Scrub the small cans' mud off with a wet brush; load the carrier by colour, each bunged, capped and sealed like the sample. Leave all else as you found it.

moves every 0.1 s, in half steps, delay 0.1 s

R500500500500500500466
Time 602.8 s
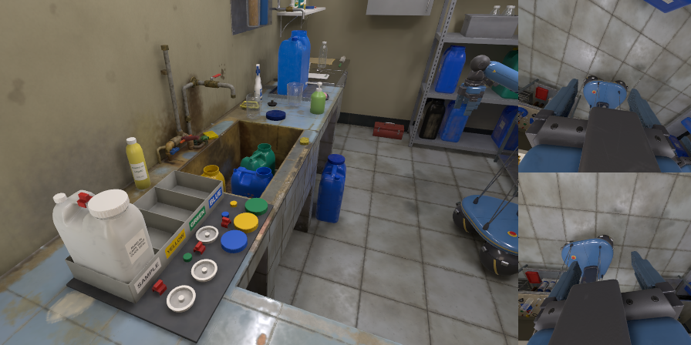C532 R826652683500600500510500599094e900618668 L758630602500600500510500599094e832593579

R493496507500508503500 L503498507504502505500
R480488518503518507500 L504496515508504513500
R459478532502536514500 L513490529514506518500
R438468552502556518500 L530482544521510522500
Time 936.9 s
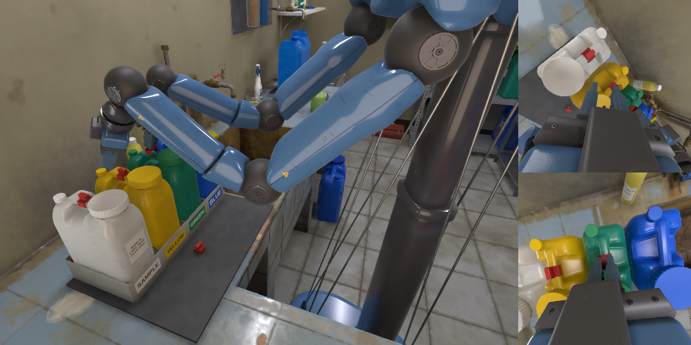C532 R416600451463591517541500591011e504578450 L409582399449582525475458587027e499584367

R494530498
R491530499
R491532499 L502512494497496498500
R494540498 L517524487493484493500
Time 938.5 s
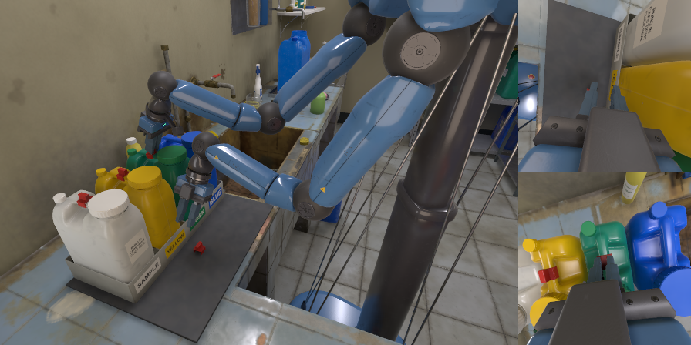C532 R415602451463591517542500591011e506580450 L448640405469590469409482539027e530601375

L517598527500496500500
L508570516501498498500
R494502498 L500542507
L496520502
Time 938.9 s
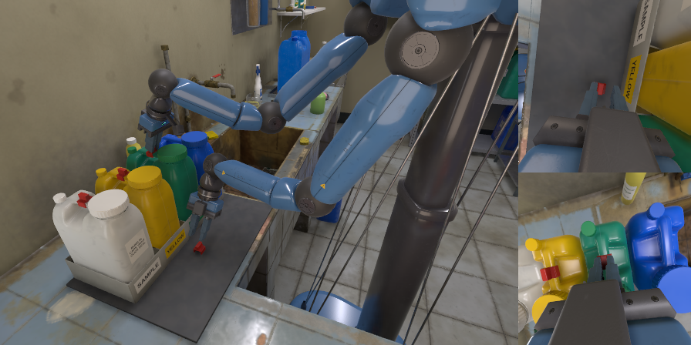C532 R416601451462591517542500591011e506580450 L452658410471590467408483535027e531601378

hold
R495500496500500497500
hold
hold
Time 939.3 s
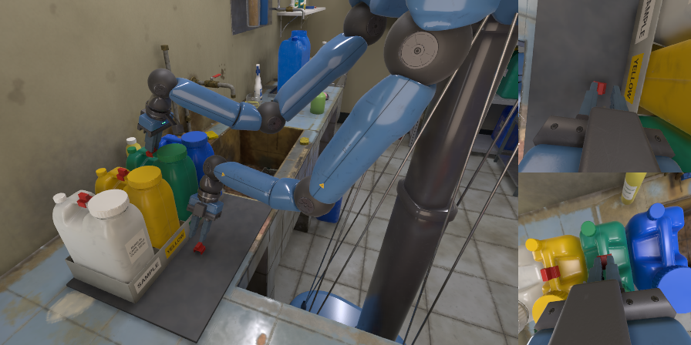C532 R416601451462591517541500591011e506579450 L452659410471590467408483535027e530600378

hold
R497502498 L500502497
hold
hold
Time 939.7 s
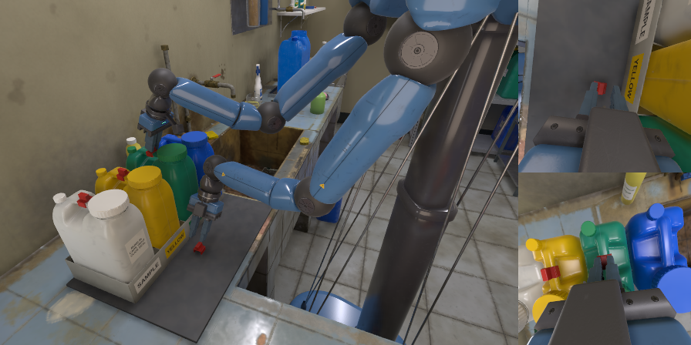C532 R416601451462591517541500591011e506580450 L452659410471590467408483535027e530601378

R497502498 L498504499
hold
hold
R495508496 L497516500
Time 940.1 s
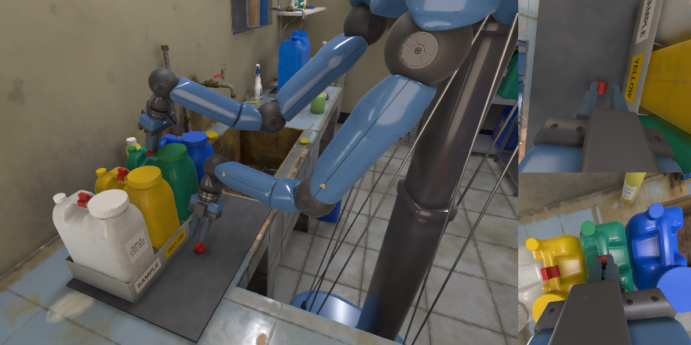C532 R416601451462591517541500591011e506580450 L452659410471590467408483536027e531601378

R495514496 L496528502
R495516496 L496536502
R496516499500502497516 L496540502500498500500
L498532499
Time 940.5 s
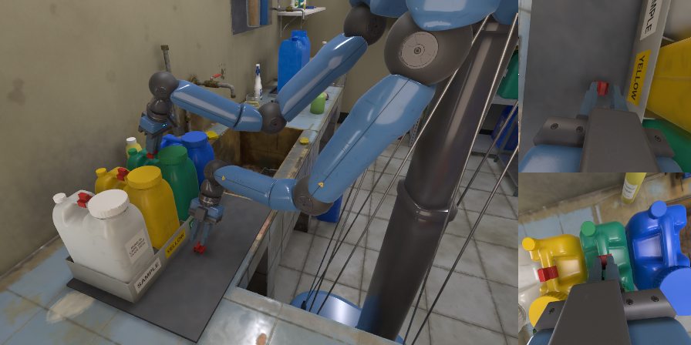C532 R416603451462591517541500591011e506580450 L452665411471590467408483535027e530600379

L498520499500500500473
R495504496
L497506498
hold
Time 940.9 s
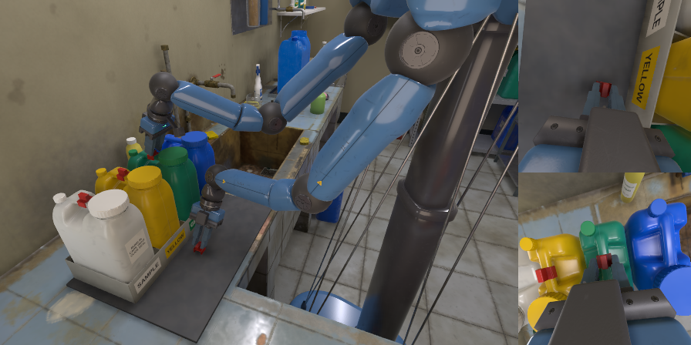C532 R416604451463591517542500591027e506580451 L452668411471590467408483535013e529599380

hold
hold
R491504499
R492492497
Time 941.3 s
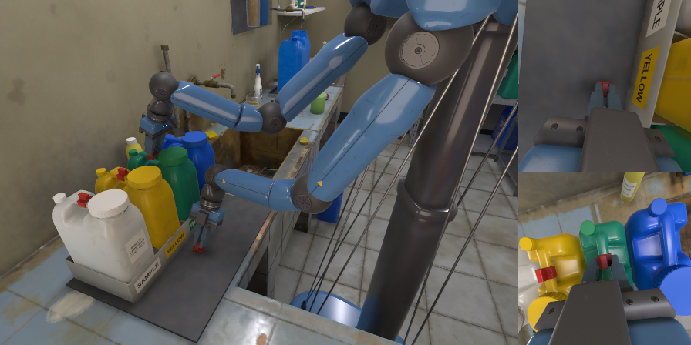C532 R416604451463591517542500591027e506580450 L452668411471590467408483535011e529600380

R494478498500498500500 L497504498
R501456506499496502500 L497494498
R510440517498492503540 L496480499
R532444538497482508540 L498456506503502500500
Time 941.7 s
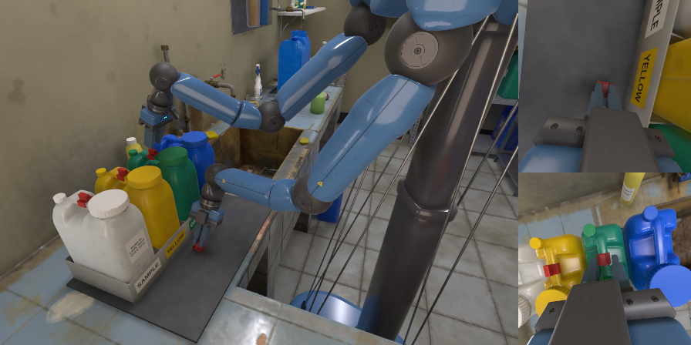C532 R417596452462591516540501592027e505579451 L452666411471590467408483535011e529600379

R553460560496472512540 L502430511504504498500
R570484577496466516540 L507406525508510496500
R580502584496462519540 L509392539511518495500
R581512586498464523540 L511390550512524494500
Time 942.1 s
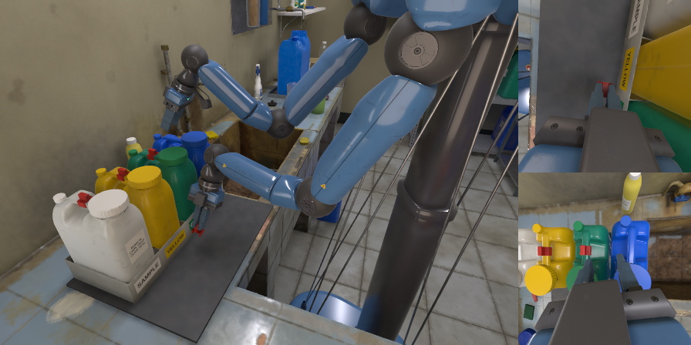C532 R431588466450587503518507598051e514588460 L453648415470592474410482540011e531601378

R581514586501466526536 L509392556514530495500
R580514584502470524500 L506392563515536496500
R581514583502476524500 L504394567515540496500
R581514583503482527500 L496396571514542501500
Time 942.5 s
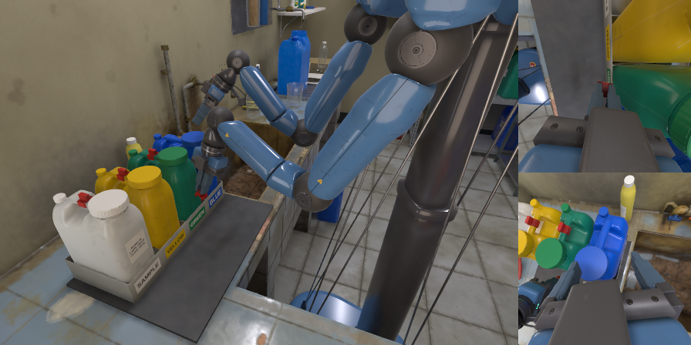C532 R450590486435575489492507599094e536601471 L456623429468594491422479559011e530599381

R581514586503486527500 L486400574512544504500
R581512586501492526500 L473406579509546509500
R581512586501496526500 L458414583503548512500
R575512584500500527500 L438430586496554516500
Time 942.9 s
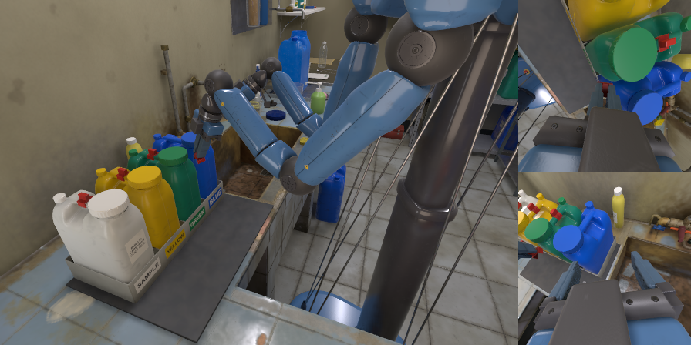C532 R470592505422561483482503598094e558607473 L453601446464593510447471580011e522593389

R570510577500504524500 L423448587485560521500
R551508559500506517500 L415472587476566522500
R529508538499504512500 L413494587470572521500
R508508516499502504500 L424516578469570512500
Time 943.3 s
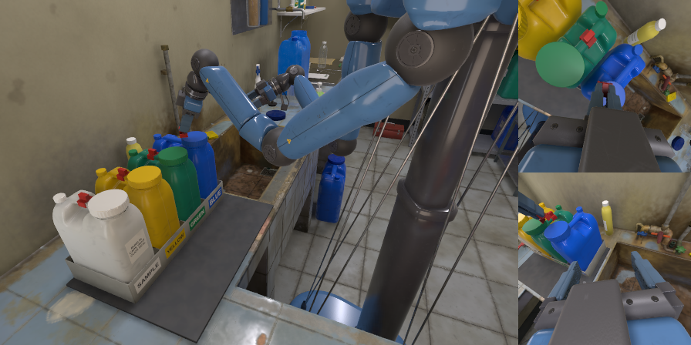C532 R485592520413546485483500599094e568608467 L437590466457589516494479598011e511580401

R496506502 L439532567470564503500
L461534548478548499500
R492504497 L479528529487532498500
L491518513494516498500
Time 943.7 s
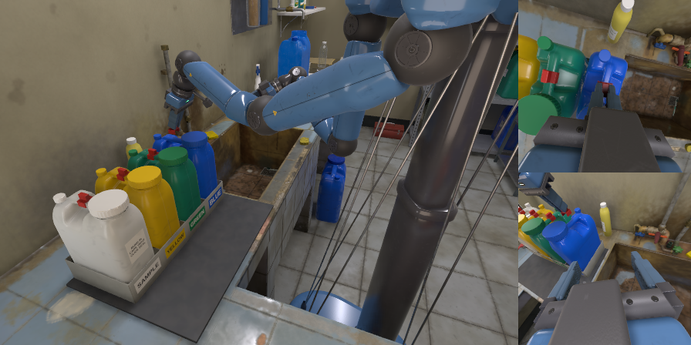C532 R486593522412545486484500599094e569608466 L426595480462591516536499593011e502563410

L497510500498506499500
hold
hold
hold
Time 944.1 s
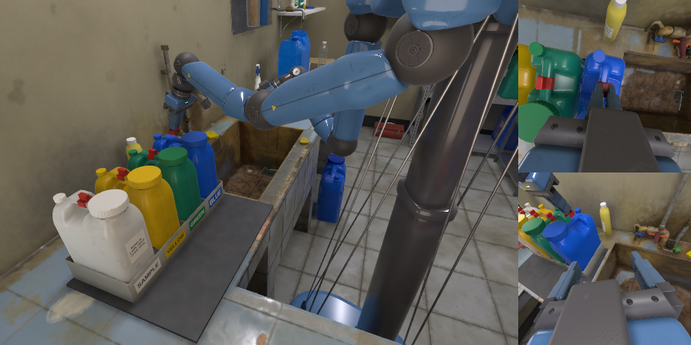C532 R486593522412545486484500599094e569608467 L426596481463591517541500591011e501560412

hold
hold
R490504497 L496504495
hold
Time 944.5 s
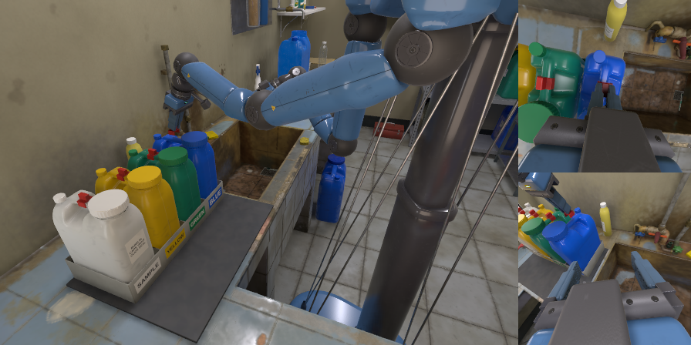C532 R486593522412545486484500599094e569608467 L426597481463591516540500592011e501560412

hold
hold
L498510496
L498516496
